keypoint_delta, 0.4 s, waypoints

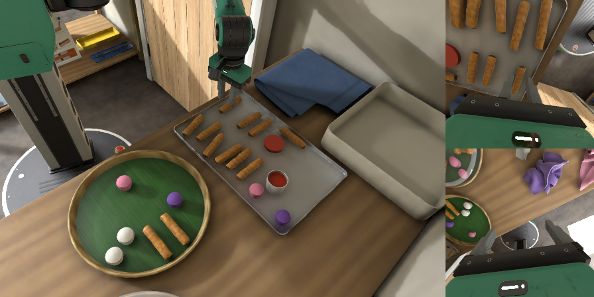R -444 423 164, 0 100 0, -92 0 -38, 110. L 52 632 671, -1 100 0, -79 -1 61, 28. Base. Camera 1475, 5 79 61, 100 -6 0

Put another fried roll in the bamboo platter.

R500501500 L518504519504501506496501496 B500500500
